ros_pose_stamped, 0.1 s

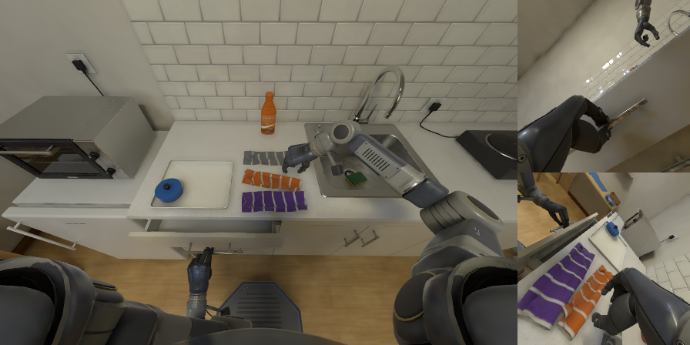R 525 -132 1024, 20 0 -98, 1 100 0, 22, tips 15 21 124, 16 73 126, 7 44 74, -10 40 66, -22 39 59. L 290 196 801, 91 -1 -41, -41 0 -91, 0, tips 16 -42 122, 24 -53 125, 9 -51 123, -10 -43 56, -22 -42 51. Base. Head 0 52. Camera 110 0 1540, 62 0 -78, 0 -100 0
right_pose: {position: {x: 0.5249, y: -0.1318, z: 1.0241}, orientation: {x: 0.004, y: 0.995, z: 0.000, w: 0.098}}
right_gripper: {position: 0.0222}
right_thumb: {thumb_x: 0.0152, thumb_y: 0.0210, thumb_z: 0.1243}
right_index: {index_x: 0.0156, index_y: 0.0725, index_z: 0.1257}
right_middle: {middle_x: 0.0067, middle_y: 0.0437, middle_z: 0.0738}
right_ring: {ring_x: -0.0098, ring_y: 0.0399, ring_z: 0.0660}
right_little: {little_x: -0.0215, little_y: 0.0393, little_z: 0.0592}
left_pose: {position: {x: 0.2896, y: 0.1956, z: 0.8009}, orientation: {x: -0.593, y: 0.595, z: -0.385, w: 0.382}}
left_gripper: {position: 0.0000}
left_thumb: {thumb_x: 0.0155, thumb_y: -0.0418, thumb_z: 0.1225}
left_index: {index_x: 0.0242, index_y: -0.0525, index_z: 0.1253}
left_middle: {middle_x: 0.0085, middle_y: -0.0513, middle_z: 0.1232}
left_ring: {ring_x: -0.0101, ring_y: -0.0429, ring_z: 0.0556}
left_little: {little_x: -0.0219, little_y: -0.0416, little_z: 0.0506}
base: {forward: 0.0000, left: 0.0000, turn_left: 0.000}
head: {pan: -0.001, tilt: 0.900}

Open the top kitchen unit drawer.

right_pose: {position: {x: 0.5246, y: -0.1320, z: 1.0241}, orientation: {x: 0.004, y: 0.995, z: 0.000, w: 0.099}}
right_gripper: {position: 0.0221}
right_thumb: {thumb_x: 0.0152, thumb_y: 0.0212, thumb_z: 0.1244}
right_index: {index_x: 0.0153, index_y: 0.0726, index_z: 0.1255}
right_middle: {middle_x: 0.0066, middle_y: 0.0438, middle_z: 0.0739}
right_ring: {ring_x: -0.0099, ring_y: 0.0401, ring_z: 0.0654}
right_little: {little_x: -0.0213, little_y: 0.0393, little_z: 0.0592}
left_pose: {position: {x: 0.2818, y: 0.1953, z: 0.8027}, orientation: {x: -0.591, y: 0.596, z: -0.385, w: 0.383}}
left_thumb: {thumb_x: 0.0203, thumb_y: -0.0760, thumb_z: 0.1019}
left_index: {index_x: 0.0179, index_y: -0.0323, index_z: 0.1153}
left_middle: {middle_x: 0.0045, middle_y: -0.0393, middle_z: 0.1156}
left_ring: {ring_x: -0.0102, ring_y: -0.0425, ring_z: 0.0559}
left_little: {little_x: -0.0215, little_y: -0.0416, little_z: 0.0506}
base: {forward: -0.0003, left: 0.0000, turn_left: 0.000}
